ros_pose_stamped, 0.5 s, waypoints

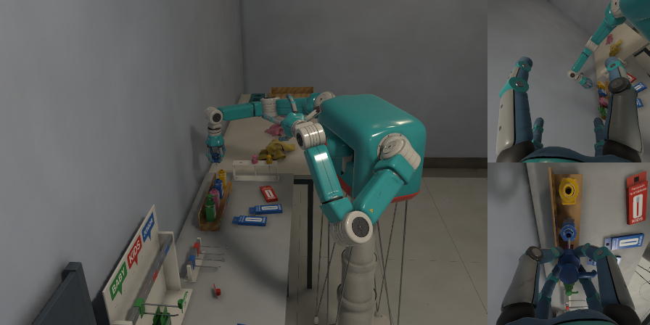R 500 -479 1052, 1 0 -100, -39 92 0, 27, tips 0 -20 123, 21 0 123, 0 20 123, -20 0 123. L 347 70 1419, 3 -100 -7, -97 -1 -22, 126, tips 0 73 123, 73 0 123, 0 -73 123, -73 0 123. Base. Camera 816 1456 1956, -20 -88 -43, -97 25 -5
right_pose: {position: {x: 0.5001, y: -0.4786, z: 1.0518}, orientation: {x: -0.201, y: 0.980, z: 0.000, w: 0.006}}
right_gripper: {position: 0.0266}
right_thumb: {thumb_x: 0.0000, thumb_y: -0.0199, thumb_z: 0.1228}
right_index: {index_x: 0.0207, index_y: 0.0000, index_z: 0.1226}
right_middle: {middle_x: 0.0000, middle_y: 0.0201, middle_z: 0.1227}
right_ring: {ring_x: -0.0195, ring_y: 0.0000, ring_z: 0.1226}
left_pose: {position: {x: 0.3475, y: 0.0703, z: 1.4188}, orientation: {x: 0.463, y: -0.566, z: 0.539, w: 0.418}}
left_gripper: {position: 0.1261}
left_thumb: {thumb_x: 0.0000, thumb_y: 0.0727, thumb_z: 0.1231}
left_index: {index_x: 0.0728, index_y: 0.0000, index_z: 0.1231}
left_middle: {middle_x: 0.0000, middle_y: -0.0728, middle_z: 0.1231}
left_ring: {ring_x: -0.0728, ring_y: 0.0000, ring_z: 0.1231}
base: {forward: 0.0000, left: 0.0000, turn_left: 0.000}

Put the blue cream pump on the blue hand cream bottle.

right_pose: {position: {x: 0.5001, y: -0.4823, z: 0.9890}, orientation: {x: -0.202, y: 0.979, z: 0.000, w: 0.006}}
right_gripper: {position: 0.0117}
right_thumb: {thumb_x: 0.0000, thumb_y: -0.0136, thumb_z: 0.1201}
right_index: {index_x: 0.0117, index_y: 0.0000, index_z: 0.1189}
right_middle: {middle_x: 0.0020, middle_y: 0.0121, middle_z: 0.1197}
right_ring: {ring_x: -0.0115, ring_y: 0.0000, ring_z: 0.1195}
left_pose: {position: {x: 0.3477, y: 0.0701, z: 1.4188}, orientation: {x: 0.463, y: -0.566, z: 0.539, w: 0.417}}
